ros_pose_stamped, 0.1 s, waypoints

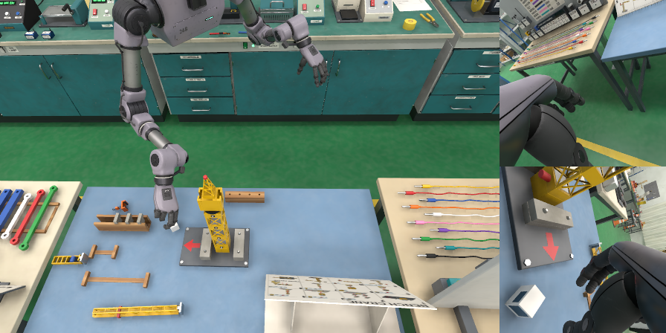R 452 -507 824, -11 -47 -87, 98 -20 -1, 47, tips 15 16 124, 23 78 126, 5 78 125, -11 40 66, -27 37 59. L 395 329 968, 0 0 -100, -100 0 0, 96, tips 15 12 123, 26 -105 124, 5 -106 125, -16 -106 122, -40 -102 103. Base. Camera 1083 -616 1802, -48 40 -79, 68 74 -4
right_pose: {position: {x: 0.4520, y: -0.5066, z: 0.8235}, orientation: {x: 0.750, y: 0.612, z: -0.198, w: 0.153}}
right_gripper: {position: 0.0470}
right_thumb: {thumb_x: 0.0152, thumb_y: 0.0157, thumb_z: 0.1241}
right_index: {index_x: 0.0233, index_y: 0.0777, index_z: 0.1256}
right_middle: {middle_x: 0.0050, middle_y: 0.0776, middle_z: 0.1254}
right_ring: {ring_x: -0.0113, ring_y: 0.0398, ring_z: 0.0658}
right_little: {little_x: -0.0270, little_y: 0.0375, little_z: 0.0592}
left_pose: {position: {x: 0.3954, y: 0.3295, z: 0.9684}, orientation: {x: 0.706, y: -0.709, z: 0.001, w: 0.001}}
left_gripper: {position: 0.0960}
left_thumb: {thumb_x: 0.0151, thumb_y: 0.0120, thumb_z: 0.1231}
left_index: {index_x: 0.0259, index_y: -0.1055, index_z: 0.1244}
left_middle: {middle_x: 0.0050, middle_y: -0.1062, middle_z: 0.1253}
left_ring: {ring_x: -0.0161, ring_y: -0.1063, ring_z: 0.1217}
left_little: {little_x: -0.0397, little_y: -0.1021, little_z: 0.1032}
base: {forward: 0.0000, left: 0.0000, turn_left: 0.000}

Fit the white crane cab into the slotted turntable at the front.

right_pose: {position: {x: 0.4426, y: -0.5064, z: 0.8109}, orientation: {x: 0.756, y: 0.600, z: -0.206, w: 0.161}}
right_gripper: {position: 0.0466}
right_thumb: {thumb_x: 0.0153, thumb_y: 0.0156, thumb_z: 0.1242}
right_index: {index_x: 0.0237, index_y: 0.0777, index_z: 0.1256}
right_middle: {middle_x: 0.0050, middle_y: 0.0777, middle_z: 0.1254}
right_ring: {ring_x: -0.0116, ring_y: 0.0403, ring_z: 0.0645}
right_little: {little_x: -0.0272, little_y: 0.0373, little_z: 0.0590}
left_pose: {position: {x: 0.3958, y: 0.3295, z: 0.9687}, orientation: {x: 0.706, y: -0.709, z: 0.002, w: 0.001}}
left_thumb: {thumb_x: 0.0150, thumb_y: 0.0120, thumb_z: 0.1231}
base: {forward: 0.0004, left: -0.0001, turn_left: 0.000}
